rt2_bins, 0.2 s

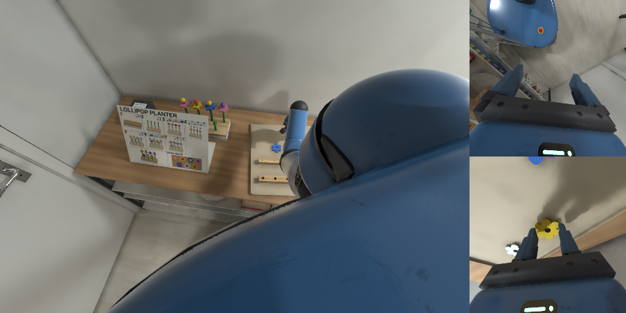R 417 -661 38, 6 -21 -98, 96 28 0, 42. L 137 215 114, 0 0 -100, 0 100 0, 94. Base. Camera 84 -38 864, 41 -29 -87, -58 -82 0

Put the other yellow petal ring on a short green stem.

0 128 128 119 128 128 128 88 128 128 128 128 128 128 0 128 128 128
